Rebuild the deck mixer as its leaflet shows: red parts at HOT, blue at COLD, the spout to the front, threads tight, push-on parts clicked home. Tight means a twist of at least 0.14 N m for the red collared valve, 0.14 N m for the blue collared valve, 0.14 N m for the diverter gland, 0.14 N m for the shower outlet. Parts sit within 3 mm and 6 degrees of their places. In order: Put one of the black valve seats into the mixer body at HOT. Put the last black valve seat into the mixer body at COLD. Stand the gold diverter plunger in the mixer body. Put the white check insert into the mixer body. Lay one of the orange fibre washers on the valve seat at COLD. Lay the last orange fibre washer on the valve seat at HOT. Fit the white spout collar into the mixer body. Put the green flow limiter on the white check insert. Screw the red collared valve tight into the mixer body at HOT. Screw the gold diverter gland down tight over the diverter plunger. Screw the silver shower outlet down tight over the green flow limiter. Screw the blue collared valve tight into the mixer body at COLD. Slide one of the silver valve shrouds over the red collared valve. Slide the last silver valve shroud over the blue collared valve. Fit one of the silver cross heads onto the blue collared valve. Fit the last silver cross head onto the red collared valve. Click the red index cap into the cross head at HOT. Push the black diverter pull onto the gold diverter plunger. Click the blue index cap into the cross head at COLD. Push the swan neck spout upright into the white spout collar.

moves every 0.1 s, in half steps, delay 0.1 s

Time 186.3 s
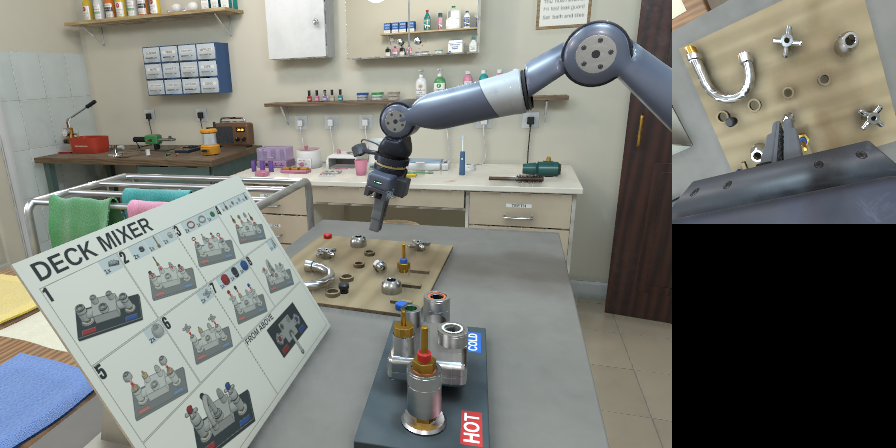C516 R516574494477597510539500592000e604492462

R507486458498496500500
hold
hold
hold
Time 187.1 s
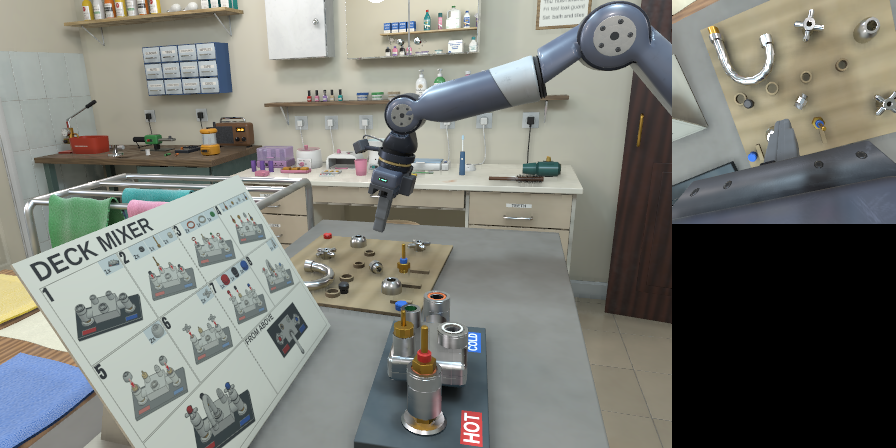C516 R516574492477597509539501592000e605489460

R506506501497464484540
R509514504494440473540
R510516506497426466532
R510516506501422465500
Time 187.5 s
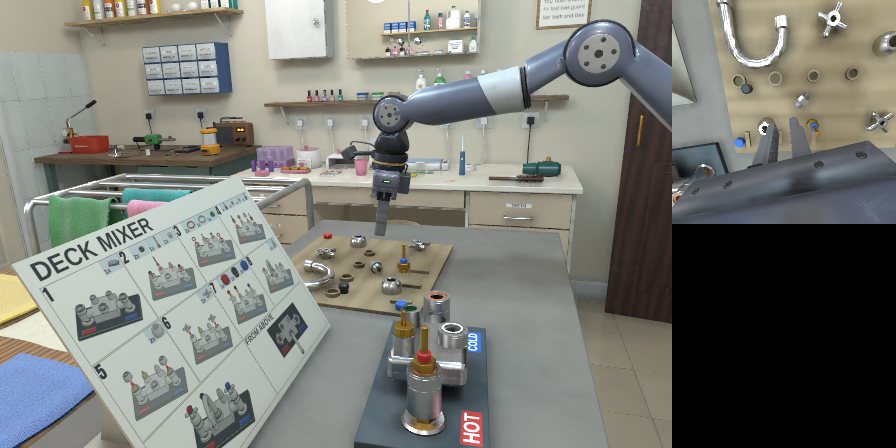C516 R517576492493600500500500600027e599499463

R510516508505422466500
R511514512511424467500
R509512514518422468500
R505512515520422471500
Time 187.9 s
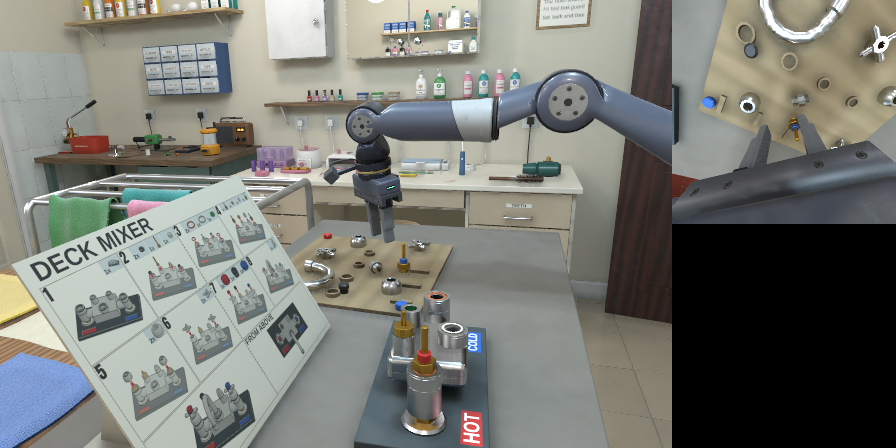C516 R519580495516598511443500582041e590516462

R504512518525424474500
R502510518528422480500
R498510519531422483500
R496508517534422488500
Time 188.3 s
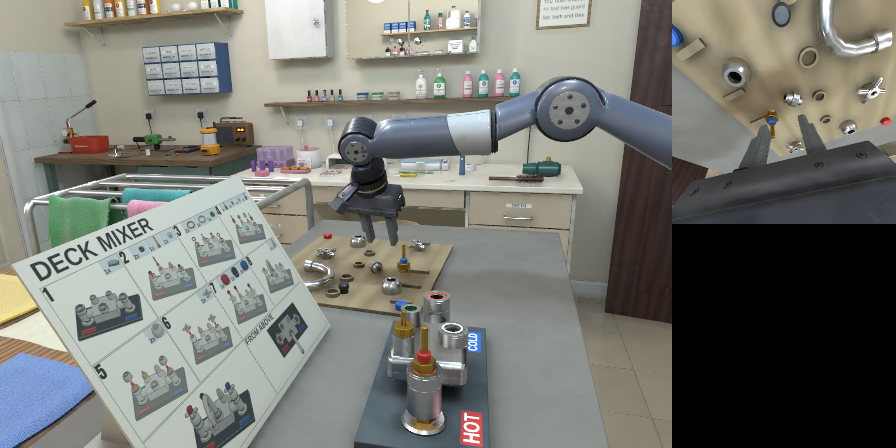C516 R518583499515588544405500531041e590512456

R491510516536422494500
R489508517534424499500
R488508513531428503500
R491512508526440507500
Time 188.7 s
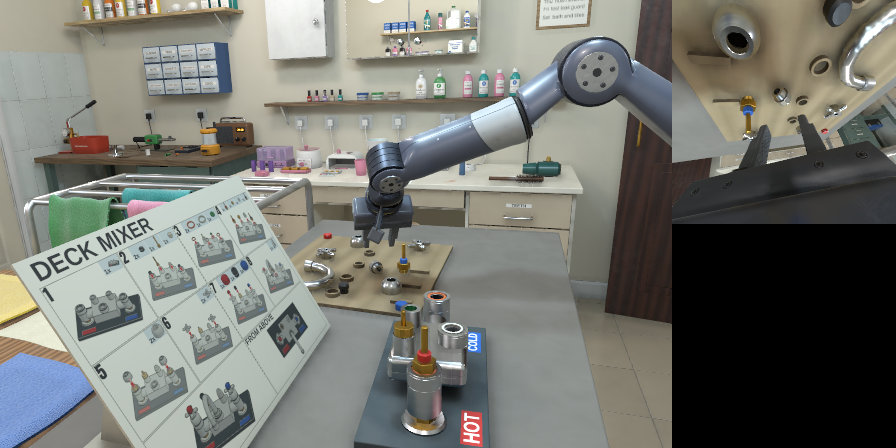C516 R516585503488576564402500482041e596499451

R497522503513466505500
R500526500
R502516500500498500500
hold
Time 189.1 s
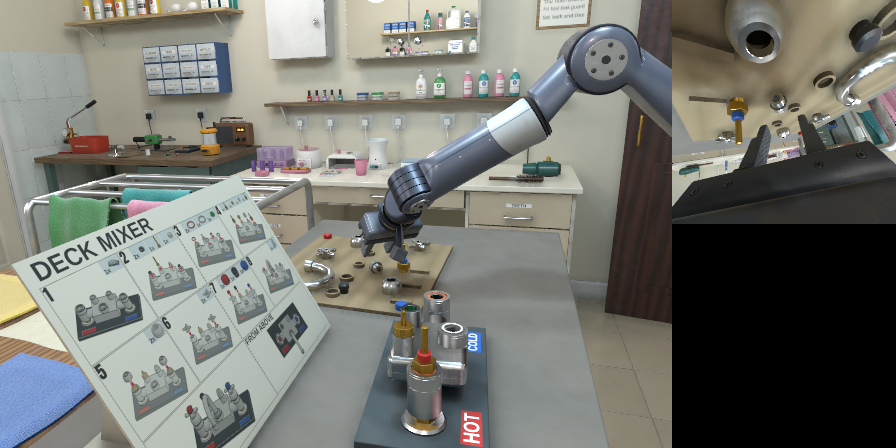C516 R515589503477571566406500467041e596498451

hold
R502498502
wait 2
R502498502
R503498503
hold
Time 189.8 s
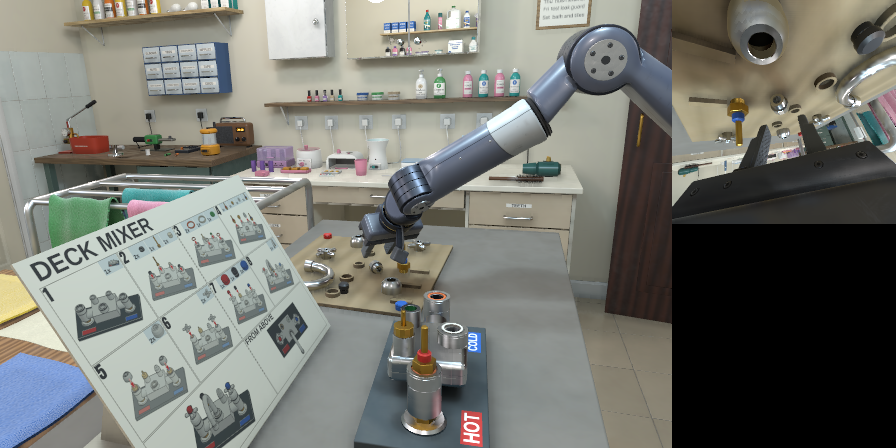C516 R515589503477571566406500467041e596498451

hold
hold
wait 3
R500514500
R498530500500498502500
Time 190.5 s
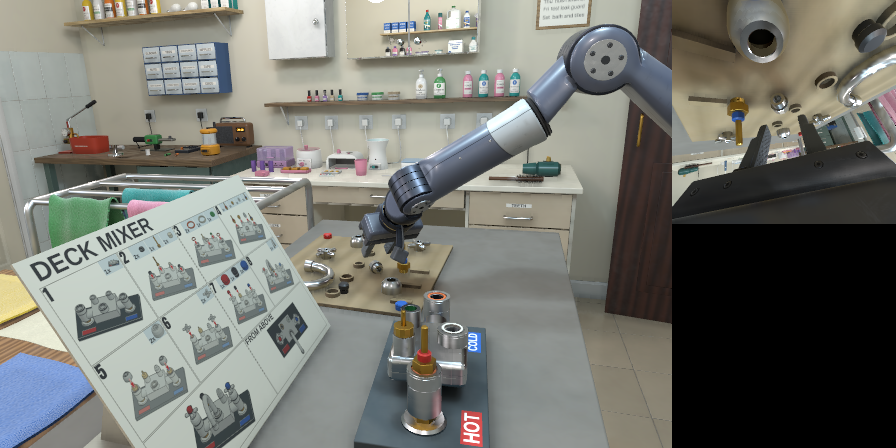C516 R515590503477571566406500467041e596498451

R500536500
R502530502
R502522500
R502514500
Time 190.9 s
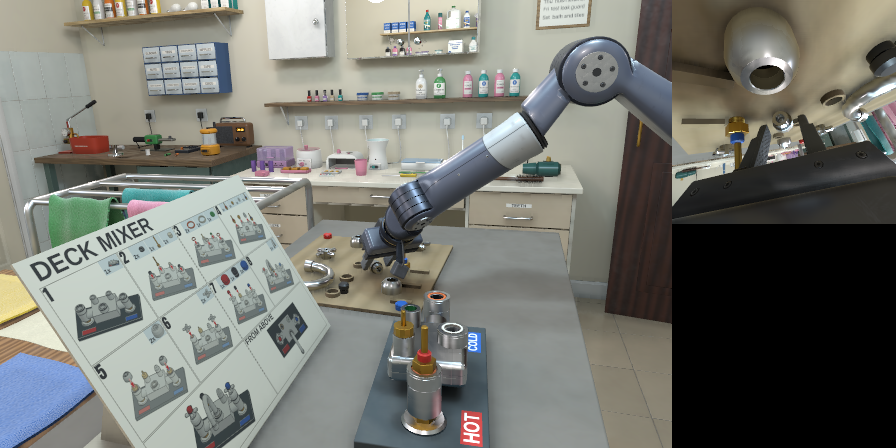C516 R515598503476571566406499466041e594502452

hold
hold
hold
R502498502500500500460
hold
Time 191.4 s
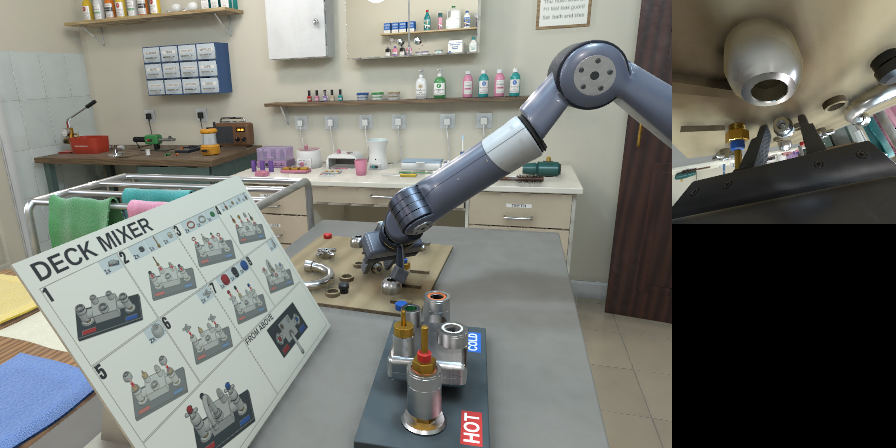C516 R515598503476571566406499466038e593503452

hold
hold
hold
hold
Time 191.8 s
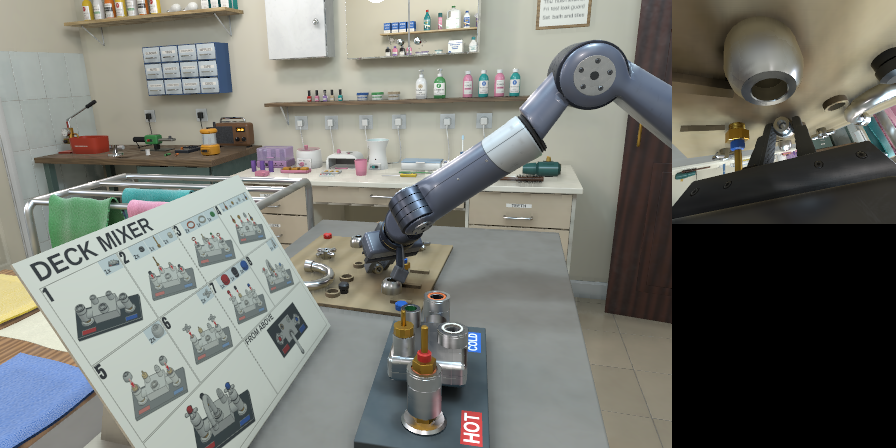C516 R515598503476571566406499466026e593503452

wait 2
R502480500
R503460495498500498500
R506444472480506494500
R510440443463510488500
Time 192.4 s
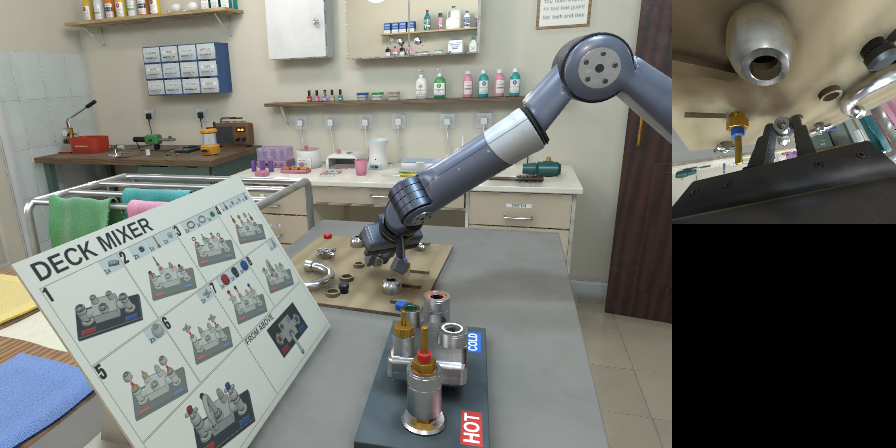C516 R516592501478575562405499468026e596498451

R511444410448512485500
R512452385439514483500
R511456373435514483500
R512458368433514484500
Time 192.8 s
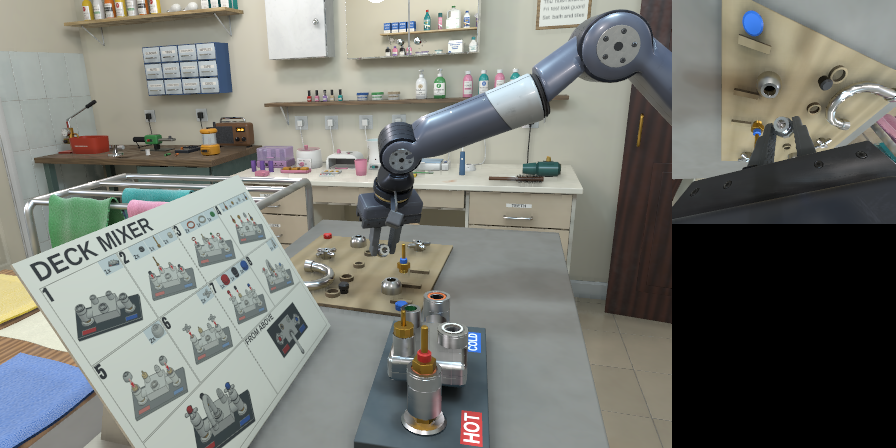C516 R518581478493596527403499477026e599493449

R512462366433514486500
R512464364434514488500
R510466365432514490500
R509466363431514492500
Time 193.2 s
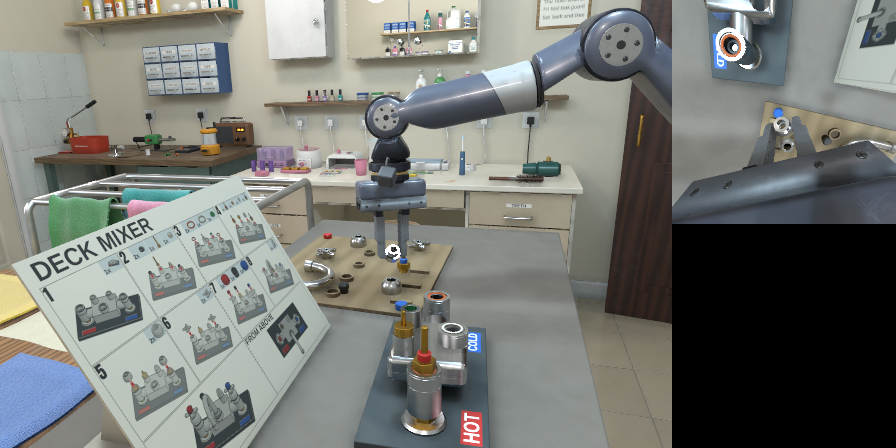C516 R520573449502598479401499488026e599493448

R509470363431514494500
R508474367434514496500
R506486388444512498500
R505500411457510499500
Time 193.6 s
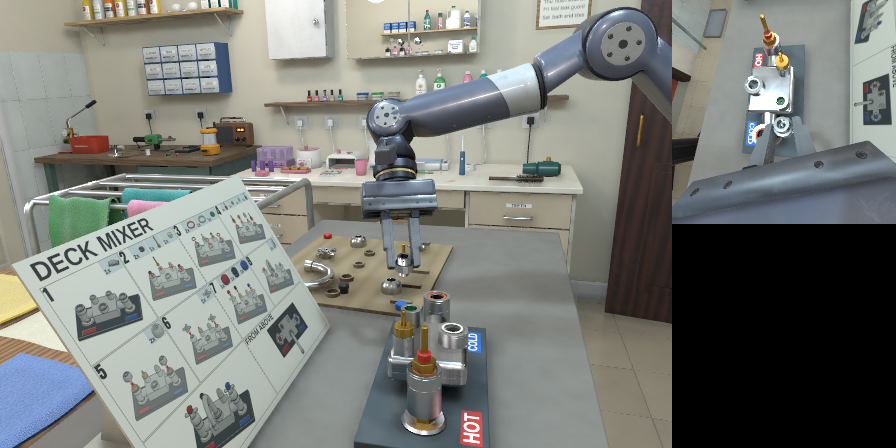C516 R521568421501578437400499498026e599493447

R505516446473506500500
R503524477
R503518495
hold
